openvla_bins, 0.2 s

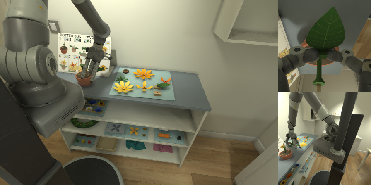R -316 -147 964, -36 74 56, -8 58 -81, 10, tips 0 -21 158, 30 100 175, 0 12 160, -30 95 176. Base. Camera 608, 5 -79 -62

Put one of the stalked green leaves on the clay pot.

112 128 132 121 122 135 0 128 128 128 128 128 128 128 128 128 128 128 128 128 128 128
